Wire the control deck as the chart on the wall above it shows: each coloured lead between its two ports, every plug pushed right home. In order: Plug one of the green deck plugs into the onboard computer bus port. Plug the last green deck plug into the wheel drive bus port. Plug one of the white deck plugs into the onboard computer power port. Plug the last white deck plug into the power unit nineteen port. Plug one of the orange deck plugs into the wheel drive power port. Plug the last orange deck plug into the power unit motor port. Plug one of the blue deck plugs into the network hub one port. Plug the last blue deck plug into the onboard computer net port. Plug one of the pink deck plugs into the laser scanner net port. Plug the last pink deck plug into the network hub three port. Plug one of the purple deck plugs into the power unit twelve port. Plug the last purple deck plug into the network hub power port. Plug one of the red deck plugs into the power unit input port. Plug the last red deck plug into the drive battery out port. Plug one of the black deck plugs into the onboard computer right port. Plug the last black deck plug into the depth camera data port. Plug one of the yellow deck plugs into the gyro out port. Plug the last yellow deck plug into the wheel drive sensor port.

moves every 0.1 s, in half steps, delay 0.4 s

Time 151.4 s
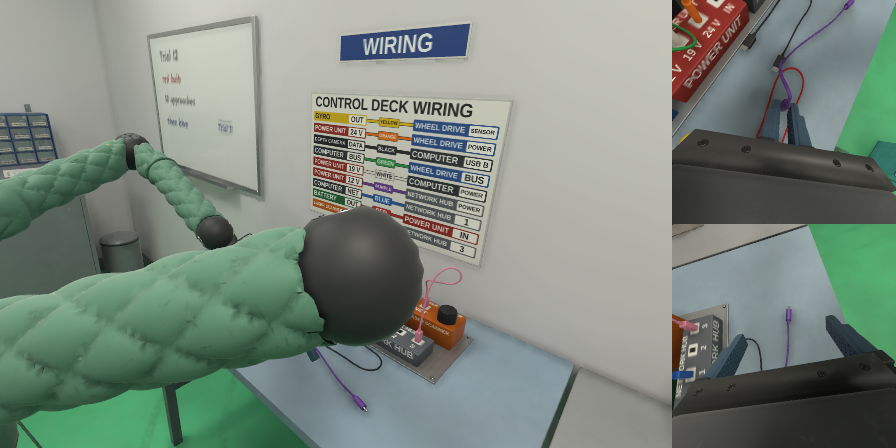C520 R503625398554565446430500429110e499538315 L457631445559576473458500409012e333552540

R527526465500514500460 L499498496
R537534455502518498460
R540542450500520498460e508532482
R537544453500518500465e507532486
R527548464500514500500e509534494 L496496501
R516548478500510500500
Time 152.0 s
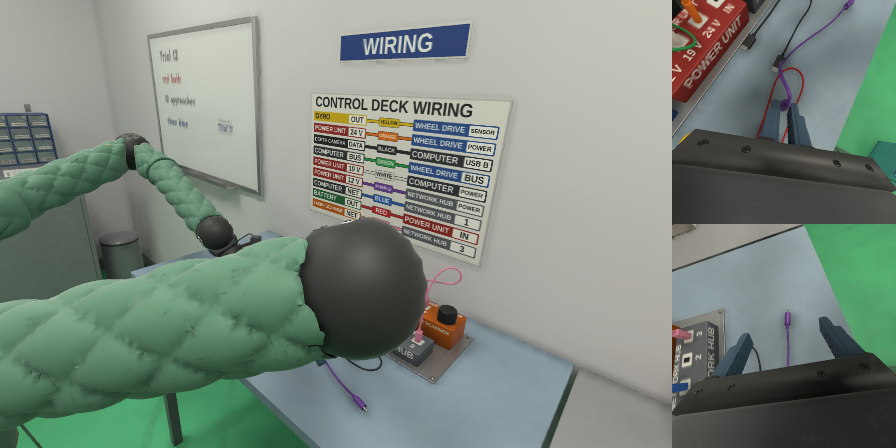C520 R506628395551565443426500433082e500540312 L457631445559576473458500409012e334552539

R506544490
R501538496
R498526498
R498514500502500498465
R498504500
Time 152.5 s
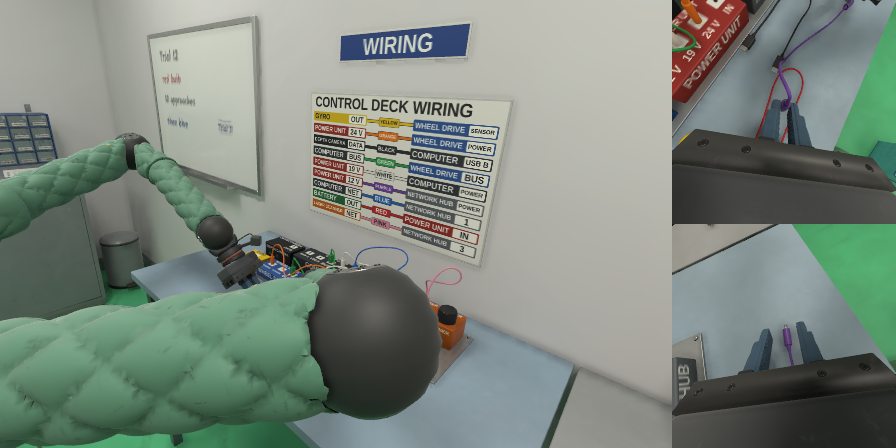C520 R515641384542565437417500444035e501548306 L457631445559576473458500409012e334552540

R496498501500500500500
hold
R498494500 L498496500
R498484502504500499500 L504484507500492502500
R500466508509502496500 L510464518501480504500
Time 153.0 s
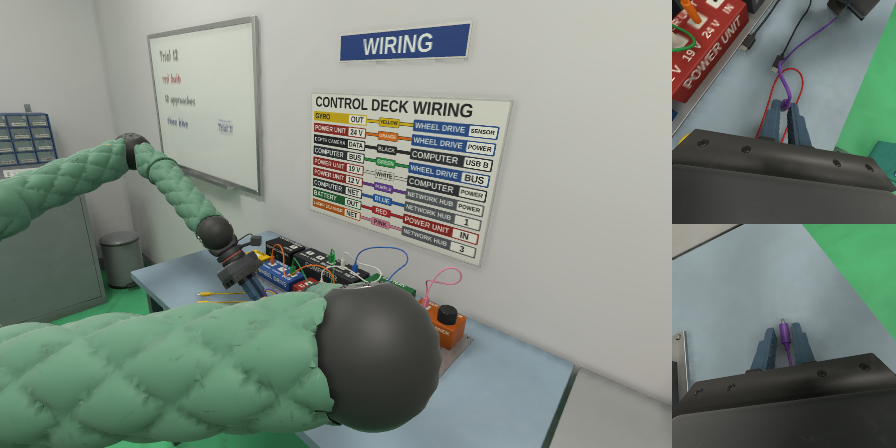C520 R515647384542565437416501445012e502552307 L457631445559576473458500409012e334552539

R501444522527506490500e494480481 L519440533502466508500
R503428540548510486500 L529422549502452508500
R505424560570516483500 L541422565502442508500e524450478
R511430579584524484500 L547440578501436506500e534456476
R515446599594530490500 L559460592502434502500e544472476
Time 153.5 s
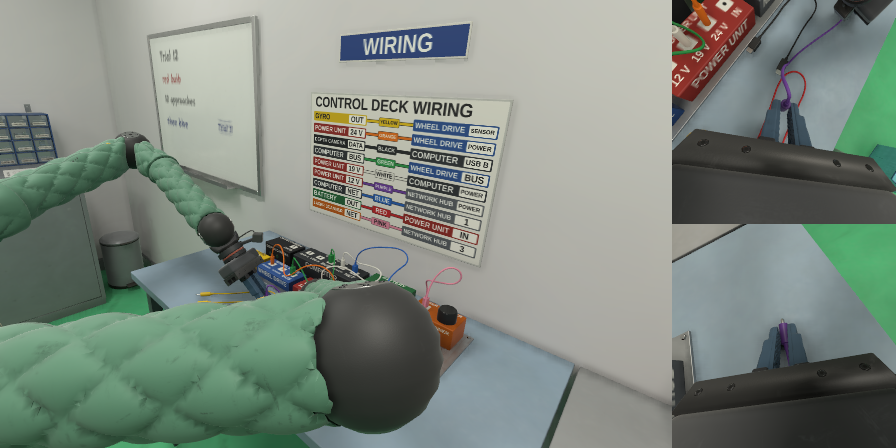C520 R515644385543566438416503445012e502551306 L458628447559577477464500407012e334550539

R517464615595532496500 L563480601503434497500e551490479
R517482625593532506500 L561496601505436495500e555504480
R516490634593532515500 L555508593505442493500e557512482
R517496635593532523500 L541534569505456493500e556528486
R516498630588530528500 L526558546505470493500e548542494
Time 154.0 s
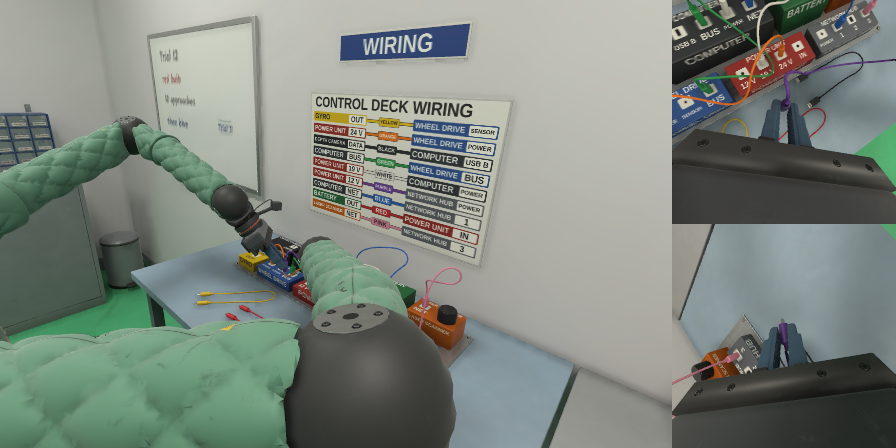C520 R518628402545587479412540476012e500549291 L469612465559581508514499401012e339538534

R512508612574524531500 L511576524503484495500e540552497
R508518584555516525500 L502576510502494498500e529550502
R503524551534510515500 L497558503500498498500e523544501
R499522523518504508500 L496534501e516530501
R497514505 L496514499
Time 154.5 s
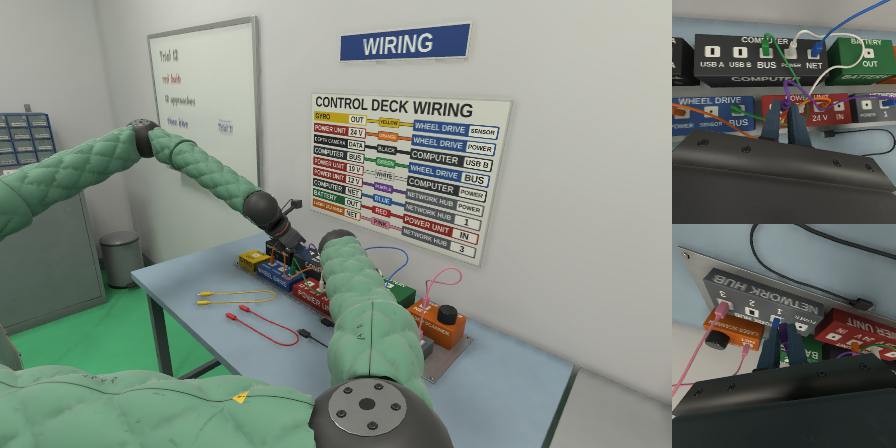C520 R523626435535585539408523533012e502563289 L483618485553577536556500417012e350541530

hold
hold
hold
hold
R496498501
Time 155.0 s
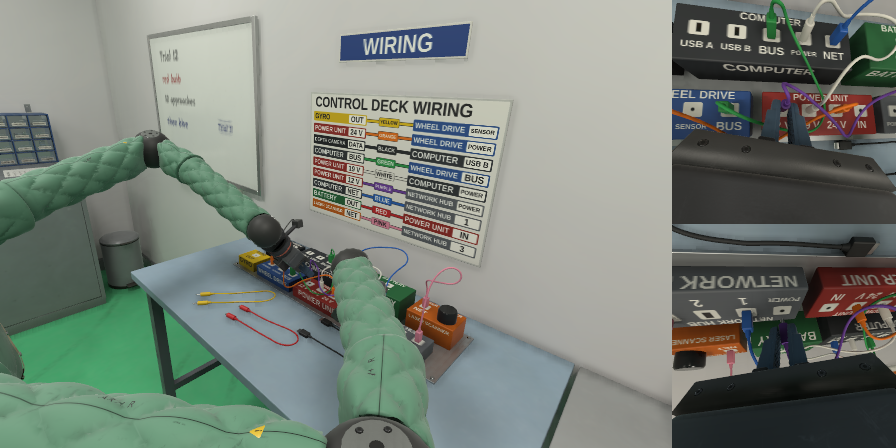C520 R525631447528576559410500544012e503572289 L483631486553576538558500419012e354548531

R496498501 L498496500
R495498503
hold
L496498501
hold
hold
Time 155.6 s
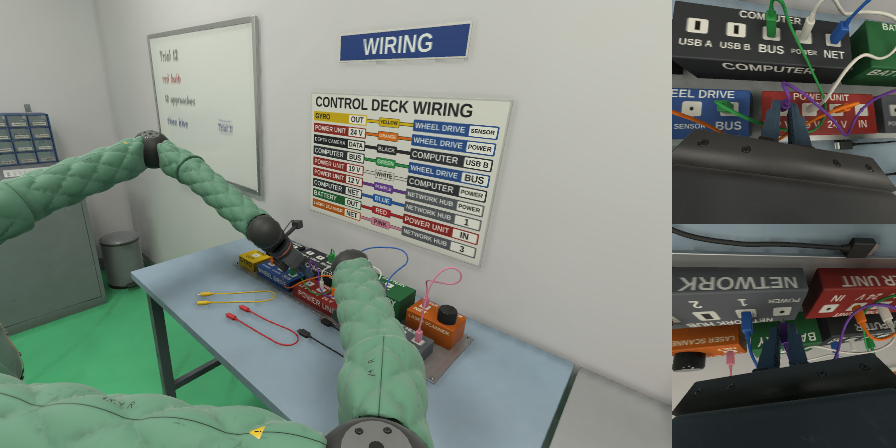C520 R524631447528576559410500544012e503572290 L483631486553576537558500419012e354548531

R498502498 L496500501
R498506498 L495504503
R498508498 L497506503
R496508501 L496506501
R496510501 L498510500
